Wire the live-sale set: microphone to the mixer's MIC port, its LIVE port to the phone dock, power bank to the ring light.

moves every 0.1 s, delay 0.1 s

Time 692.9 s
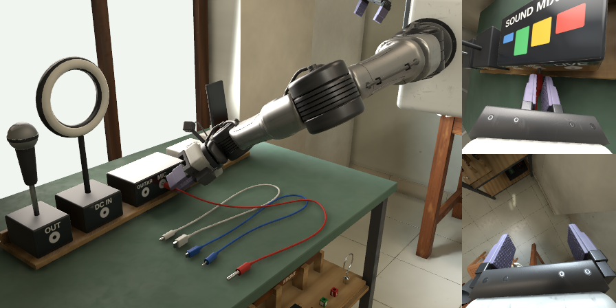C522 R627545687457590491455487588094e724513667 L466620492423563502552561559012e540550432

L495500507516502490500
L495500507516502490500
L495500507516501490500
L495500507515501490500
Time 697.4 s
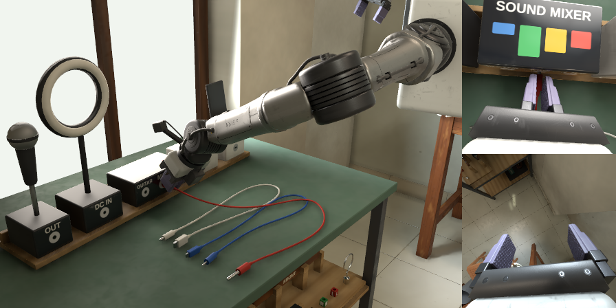C522 R627545687457590491455487588094e724513668 L465619492448578535565509575012e543545429

L496501508487502512500
L496501508487502512500e492501508
Re500501500 L496501508487502511500e492504507
L496501508487502511500e491503509
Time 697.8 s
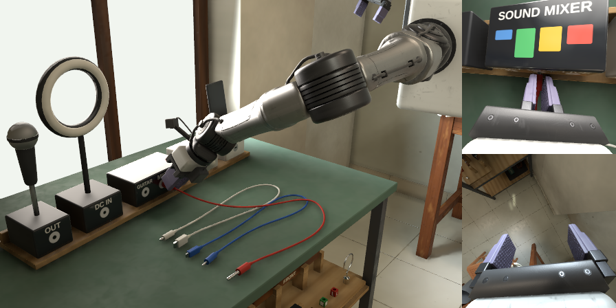C522 R627545687457590491455487588094e724514668 L465619492437575521562532572012e541545431

L496501508487502511500e491503510
L496501508487502511500e491505510
L496501508487502511500e490507511
L496501508487502511500e489505511
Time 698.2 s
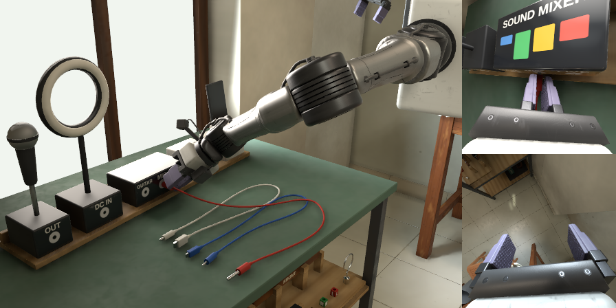C522 R626545687457590491455487588094e724514668 L465619493426567505555556563012e538547433

L496501507495502505500e495505506
L496500507507503496500e503500497
L496500506513503490500
L496500506515502489500
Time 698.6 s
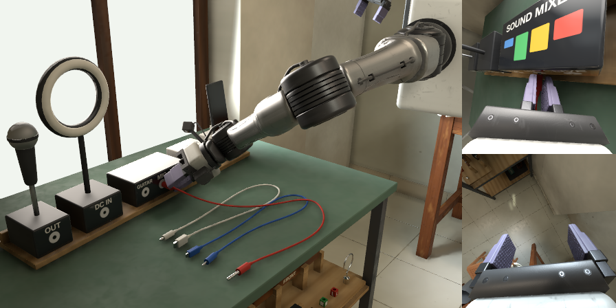C522 R626545687457590491455487588094e724513668 L465620493421561499550566557012e537549434

L496500506515501490500
L496500506515501490500
L496500506516502490500
L496500506516502490500
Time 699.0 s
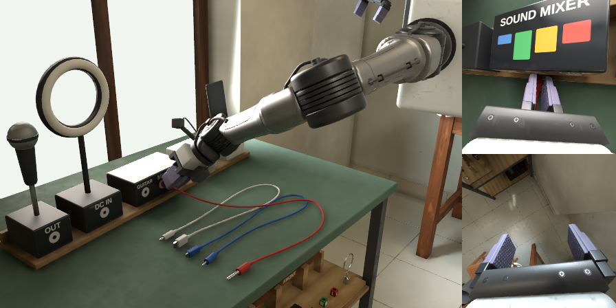C522 R626545687457590491455487588094e724513668 L464619493430571512558547566012e541547431

L496500506515501490500
L496500506515501490500
L496500506513501492500
L496501506509500495500
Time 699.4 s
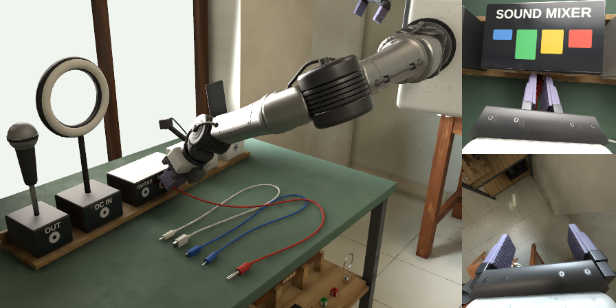C522 R626545687457590491455487588094e724513668 L464619493444577530565518574012e543547429

L496501507507500497500
Re500501500 L497501508506501497500e495496504
Re500501500 L497501508506501497500e493492506
L497501507e493491505
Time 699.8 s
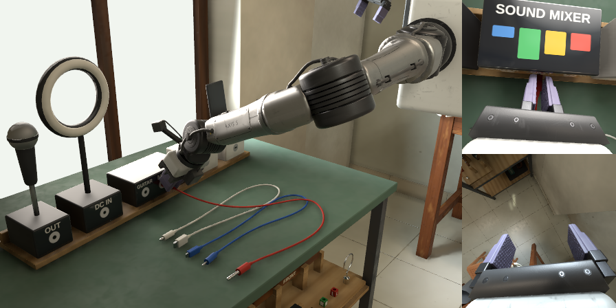C522 R626545686457590491455487588094e724513668 L464619493450578538566506575012e543547429

L497501507498501503500
L497501507491501508500
L497501507488501511500
L497501507488501511500
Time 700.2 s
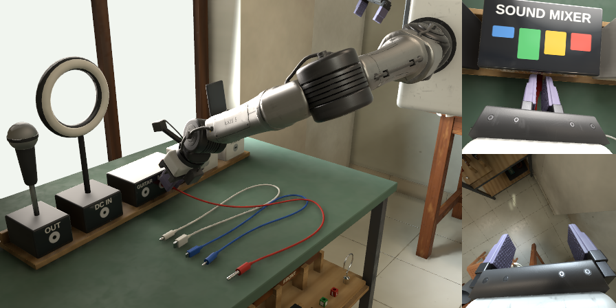C522 R627545687457590491455487588094e724513668 L464619493449578536565508575012e542545430

L497501507488502511500e494502506
L497501507489502510500e494503506
L496500507494502506500e495502505
L496500507e496500504
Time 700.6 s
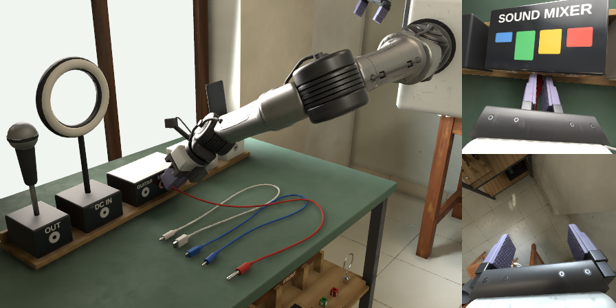C522 R626545687457590491455487588094e724514668 L464619493435574519561535571012e541545431

Le497499504
hold
hold
L495500507505504505500
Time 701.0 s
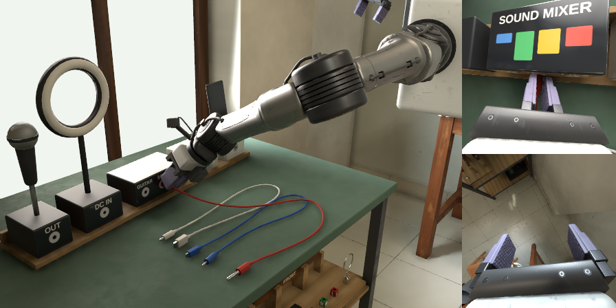C522 R627545687457590491455487588094e724514668 L464619493435574518561537570012e541545431

L495500508507506510500
Re500499500 L495500508500505512500e500506500
L495500508491503512500e495505505
L494501508487502512500e491504509
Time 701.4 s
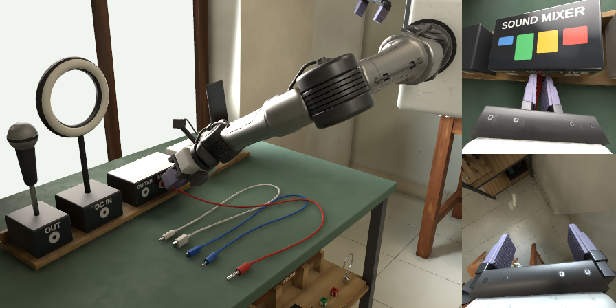C522 R627545686457590491455487588094e724514668 L464619493428565522559542569012e542547430

L494501509486502511500
L494501508486502511500
L494501508488502510500
L494500508498502502500
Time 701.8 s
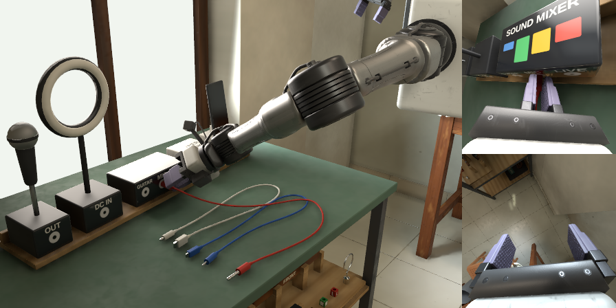C522 R627545687457590491455487588094e724514668 L464619493418556509550565557012e539548433

L494500507509503494500
L494500507515503490500
L494500507516502489500
L494500507516501489500
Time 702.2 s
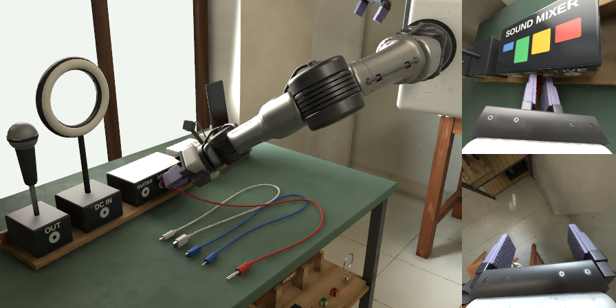C522 R627545686457590491455487588094e724514668 L464619493421559513554559561012e540548432

L494500507516501489500
L494501506516502489500
L494501506517502489500
L495501507516501490500
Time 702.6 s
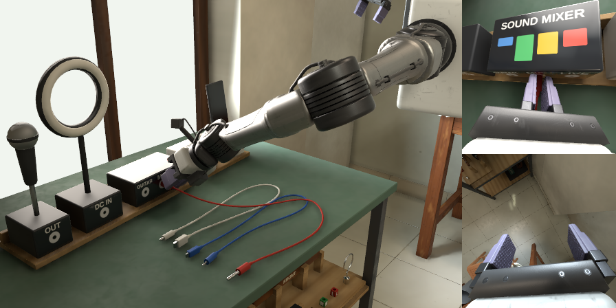C522 R627545687457590491455487588094e724514668 L464619493432568527562534571012e543548429

L495501507515501490500
L495501507512501492500
L495501507509500495500
L495501508508501496500
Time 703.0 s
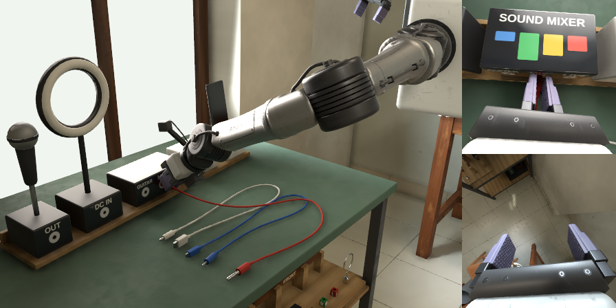C522 R626545686457590491455487588094e724514668 L463619493442570541565510575012e545548428

L496501509507501496500e493496504
Re500497499 L496501509506500497500e491492507
L496501508501501501500e493494505
L496501508495501506500
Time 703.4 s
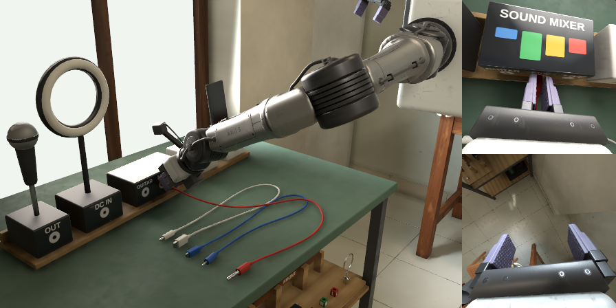C522 R626545686457590491455487588094e724513668 L463619493446570546565500576012e544546428

L496501508490501510500
L496501508487502511500
L496501508486502512500
L495501508486502513500
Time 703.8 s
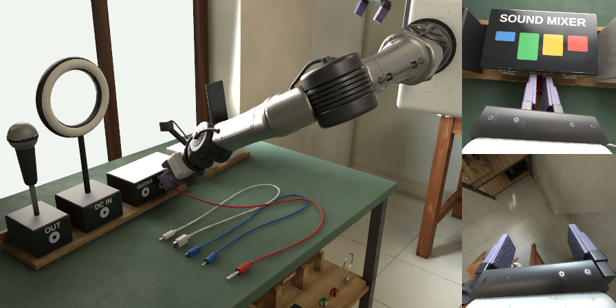C522 R627545687457590491455487588094e724513667 L464619493439570536564517575012e544546429

L496500507489502510500
L498500504495501505500e499502502
L499500502499501501500e502503499
L501500500500501500500e503502498
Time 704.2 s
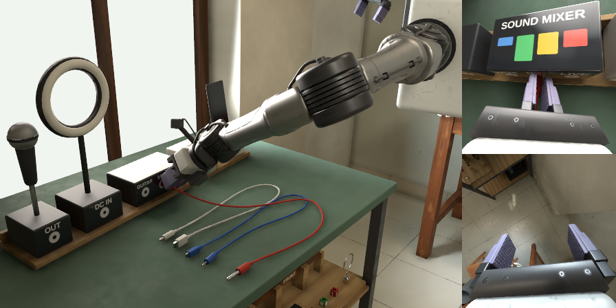C522 R626545687457590491455487588094e724513667 L464619493430567525560537571012e543547429

L502500499e503500499
Le502500499
hold
hold
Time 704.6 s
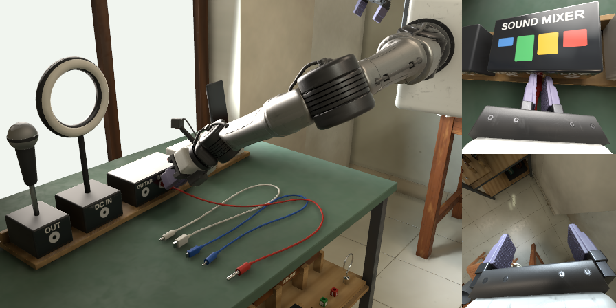C522 R626544687457590491455487588094e724513667 L464619493430567525561537570012e543547429

hold
L502500499500500500510
hold
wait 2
L500500500
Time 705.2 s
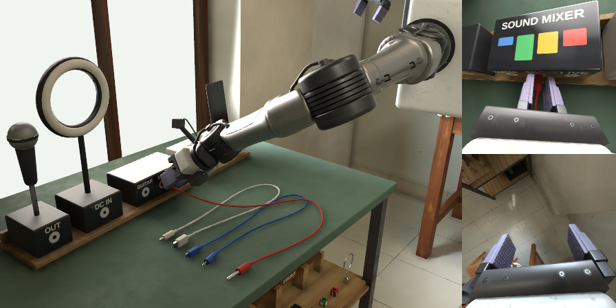C522 R626544687457590491455487588094e724513668 L464619493430566525561537570020e544547429

hold
L501499500
L504496499
L509489498
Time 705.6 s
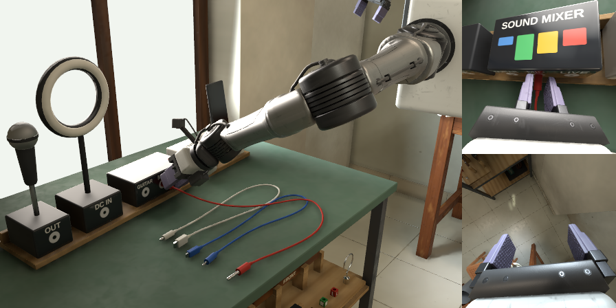C522 R626545687457590491455487588094e724513668 L464619493430567525561537570022e544547428

L514480498
L518473496
Re500500500 L519466494500499500500e526499483
L519467491501497499500e526497484
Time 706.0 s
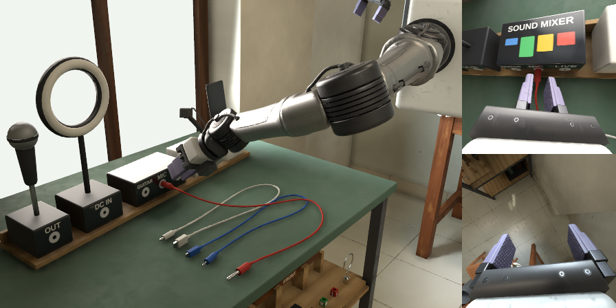C522 R626545687457590491455487588094e724513667 L469612492430566525561537570022e552548423

L518477485502493499500e525501487
L515487481503488500500
L514498477504484500500
L513504475505482499500
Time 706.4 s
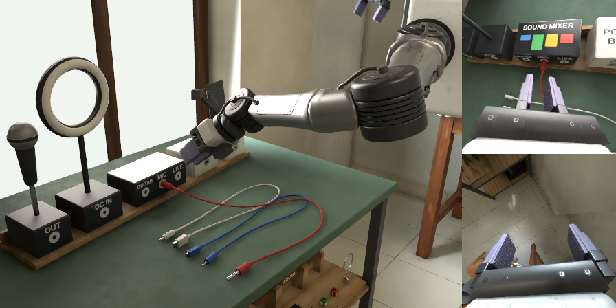C522 R626545687457590491455487588094e724513667 L478600486428566520553535577022e563548417

L513507473505482499500
L513507473505482499500e518507494
L513506473505482499500e519509494
L513506474505482499500
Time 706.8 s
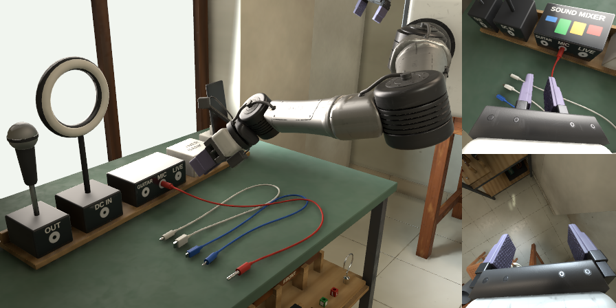C522 R626545687457590491455487588094e724513667 L483602476426566507533529590022e571550414

L514506474505481499500
L514506473505481500500
L514507473505482499500
L514507474505482499500e516507497
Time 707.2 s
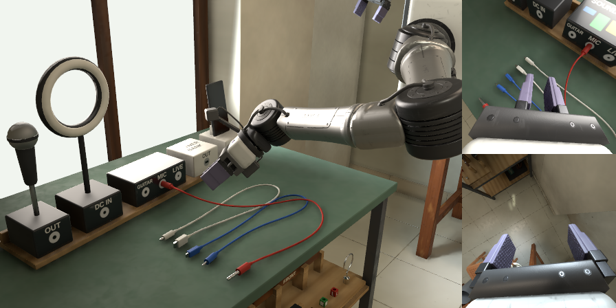C522 R626545687457590491455487588094e724513667 L490605463427567489504520598022e579553411

L514506474505482499500e518510497
L515505474505482499500
L515506474505482499500
L515506474505482499500
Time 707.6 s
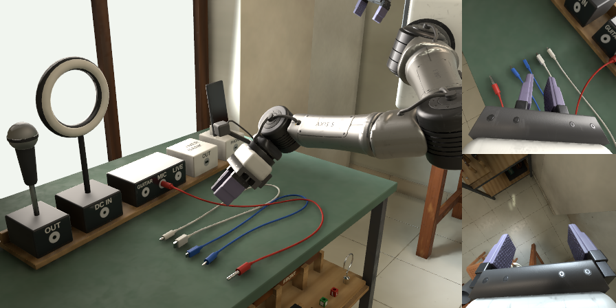C522 R626545687457590491455487588094e724513668 L495607453432570477481513597022e586556410

L514507473505481499500e517508498
L515507474504481499500e516510499
L515508474504482499500e514508500
L515510474505483499500e515507500
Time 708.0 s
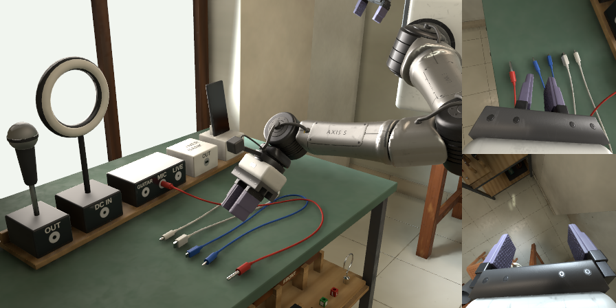C522 R626545687457590491455487588094e724513668 L502610440443573463451506587022e593559409

L515513474505483499500e515508500
L514514477504486500500
L510511484502490500500
L506507491501494500500
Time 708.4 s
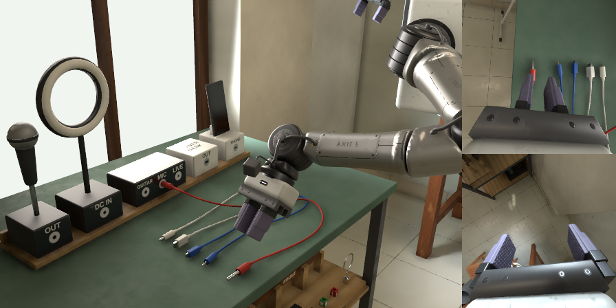C522 R626545687457590491455487588094e724513667 L509616429453576456432500573022e599562409

hold
hold
L500500500
hold
L499502499
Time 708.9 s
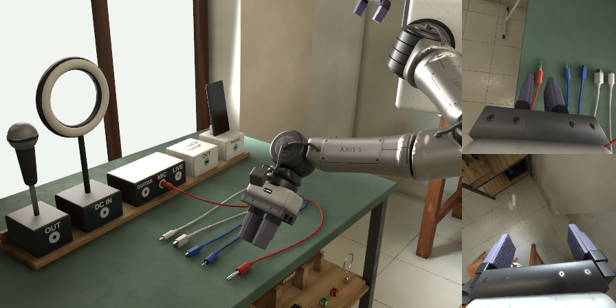C522 R626545687457590491455487588094e724513668 L510617426455577454428500569022e600562410

L496508499
L494514498500499499500
L492518497500498499500e489507502
L493518498e491507502
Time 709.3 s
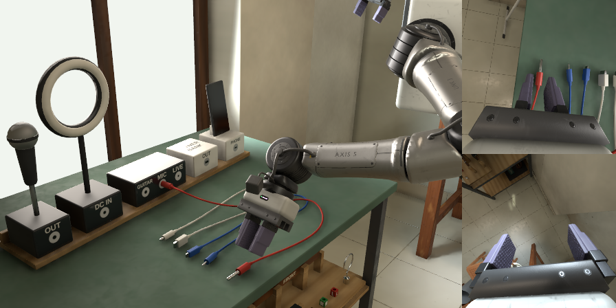C522 R626545687457590491455487588094e724513668 L508622426457577453427501569022e598562410

L497515499
L500511500
L500508500
L500505500
